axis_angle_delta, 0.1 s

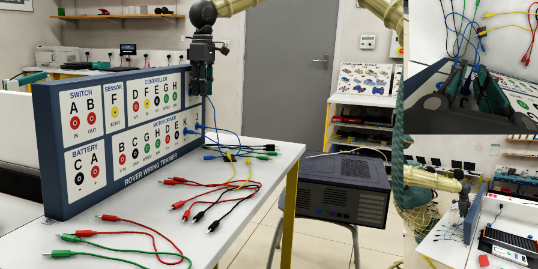R 755 -198 1066, 0 1 -100, 0 100 1, 24. Camera 225 888 1233, 42 -87 -25, -90 -44 1

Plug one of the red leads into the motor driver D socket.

position: -0.3 0.0 0.5
